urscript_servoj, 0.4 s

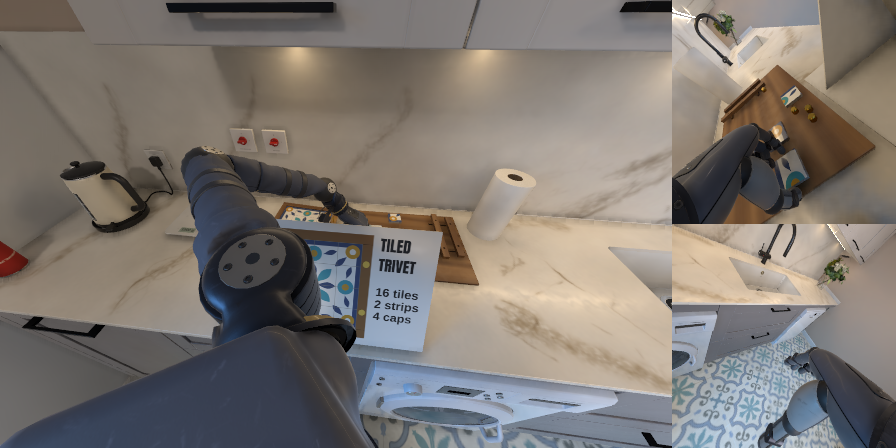R joints 13 62 27 121 68 -103 16, 425 -439 278, 0 0 -100, 100 0 0, 96, tips 15 -12 123, 21 106 124, 4 106 125, -13 107 122, -28 104 102. L joints 94 103 -123 95 125 -38 -66, 359 530 23, 0 0 -100, -83 55 0, 35, tips 15 -12 124, 15 -81 125, 6 -44 74, -10 -40 66, -21 -39 59. Torso joints 824. Base. Head 66 43. Camera 84 75 600, 30 67 -68, 91 -41 0
servoj([0.2265, 1.0833, 0.4704, 2.1107, 1.1874, -1.7948, 0.2827]) # right
rq_move(0) # right
set_thumb([0.015, -0.012, 0.123]) # right
set_index([0.021, 0.106, 0.124]) # right
set_middle([0.004, 0.106, 0.125]) # right
set_ring([-0.013, 0.107, 0.122]) # right
set_little([-0.028, 0.104, 0.102]) # right
servoj([1.6396, 1.7938, -2.1480, 1.6607, 2.1868, -0.6587, -1.1591]) # left
rq_move(162) # left
set_thumb([0.015, -0.012, 0.124]) # left
set_index([0.015, -0.081, 0.125]) # left
set_middle([0.006, -0.044, 0.074]) # left
set_ring([-0.010, -0.040, 0.066]) # left
set_little([-0.021, -0.039, 0.059]) # left
set_torso([0.824])
set_base([0.000, 0.000, 0.0000])
set_head([1.1505, 0.7516])

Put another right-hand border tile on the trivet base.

servoj([0.2272, 1.0839, 0.4693, 2.1110, 1.1876, -1.7947, 0.2835]) # right
servoj([1.6390, 1.7929, -2.1471, 1.6600, 2.1856, -0.6596, -1.1579]) # left
rq_move(182) # left
set_thumb([0.015, -0.018, 0.124]) # left
set_index([0.015, -0.074, 0.125]) # left
set_middle([0.006, -0.044, 0.073]) # left
